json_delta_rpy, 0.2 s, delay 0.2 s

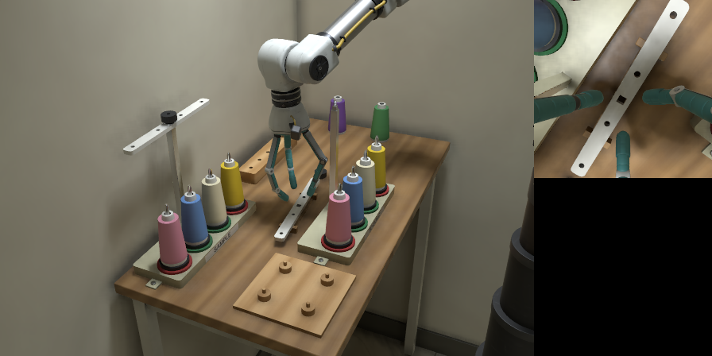R 514 -6 61, -9 -2 -100, 96 28 -9, 47, tips 0 -30 199, 26 15 200, -26 15 200. Base. Camera -116 875 714, 54 -68 -50, -79 -61 -4

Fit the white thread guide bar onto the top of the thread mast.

{"arm": {"position": {"x": 0.2, "y": 0.3, "z": -18.2}}}
